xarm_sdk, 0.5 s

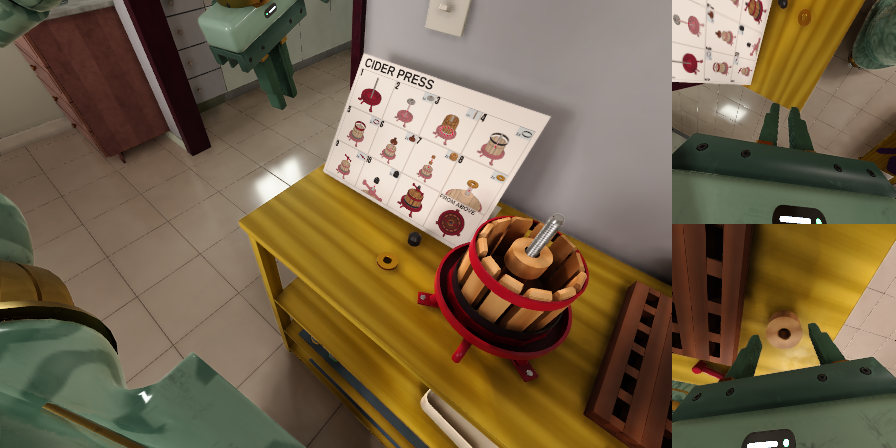R 487 -398 844, 0 2 -100, 36 -93 -1, 66. L 446 328 1130, 25 0 -97, -97 -2 -25, 15. Base. Camera 147 43 1331, 55 37 -75, 55 -83 0
right.set_servo_cartesian([486.6, -397.5, 844.5, -179.2, -0.3, 21.2])
right.set_gripper_position(510)
left.set_servo_cartesian([445.9, 328.2, 1130.2, -165.3, -0.2, -89.1])
left.set_gripper_position(112)
base.move(0.0, 0.0, 0.0)

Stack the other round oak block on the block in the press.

right.set_servo_cartesian([486.5, -396.8, 818.5, -179.2, -0.3, 21.2])
left.set_servo_cartesian([446.1, 328.3, 1130.3, -165.3, -0.2, -89.0])
